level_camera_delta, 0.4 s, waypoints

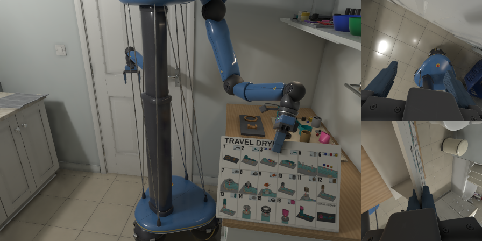R 348 490 812, -32 84 -43, -15 -50 -86, 7. L -367 550 1901, 0 100 0, 100 0 9, 94. Base. Camera 1547, 0 42 91, 100 0 0

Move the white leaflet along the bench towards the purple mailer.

R500500500501500500521 B500500500
